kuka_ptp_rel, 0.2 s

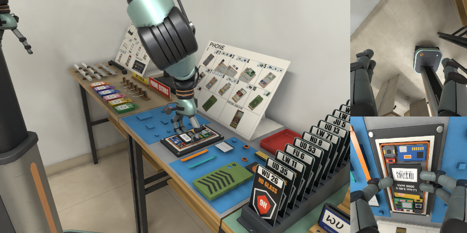R joints -26 32 93 27 -73 -38, 229 -431 799, -11 -7 -99, 75 65 -13, 46, tips 0 -37 132, 12 26 130, -12 26 129. L joints 14 20 102 21 -115 95, 469 332 1028, 0 0 -100, 0 -100 0, 126, tips 0 75 145, 12 -74 147, -12 -74 147. Torso joints 890. Base. Camera -541 -486 1283, 88 11 -46, 12 -99 0

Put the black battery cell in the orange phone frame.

R: GRIP(48.6)
R: SET_thumb({thumb_x 0.0, thumb_y -8.3, thumb_z 4.1})
R: SET_index({index_x 0.0, index_y 3.3, index_z 0.0})
R: SET_middle({middle_x 0.0, middle_y 3.0, middle_z 0.0})
